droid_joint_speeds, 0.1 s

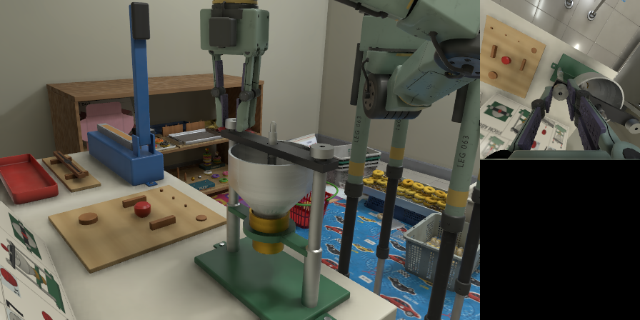R joints -49 110 69 91 69 109 108, 716 0 1039, 0 0 -100, -39 92 0, 25. Torso joints 603. Camera 1096 428 1158, -64 -70 -31, -74 67 1

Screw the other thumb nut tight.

[-0.06, 0.11, 0.08, 0.05, -0.08, -0.13, 2.07, 0.90, 0.001]
